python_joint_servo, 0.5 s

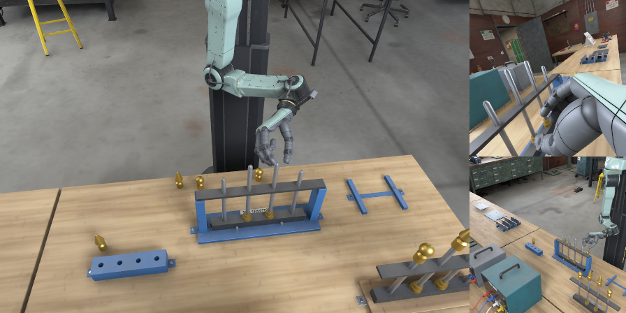R joints -61 -14 123 -67 -89 128, 452 197 175, 77 26 -58, 43 -89 16, 30, tips 19 31 148, 31 81 150, 8 81 150, -13 48 79. Torso joints 749. Camera 1143 149 881, -69 -9 -72, -13 99 1
arm.servo_j([-1.060, -0.245, 2.142, -1.167, -1.552, 2.242])
arm.gripper.move(0.030)
arm.move_thumb(0.019, 0.031, 0.148)
arm.move_index(0.031, 0.081, 0.150)
arm.move_middle(0.008, 0.081, 0.150)
arm.move_ring(-0.013, 0.048, 0.079)
torso.move(0.749)

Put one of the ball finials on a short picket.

arm.servo_j([-1.097, -0.290, 2.173, -1.086, -1.710, 1.969])
arm.gripper.move(0.036)
arm.move_thumb(0.019, 0.028, 0.148)
arm.move_index(0.031, 0.084, 0.150)
arm.move_middle(0.008, 0.084, 0.150)
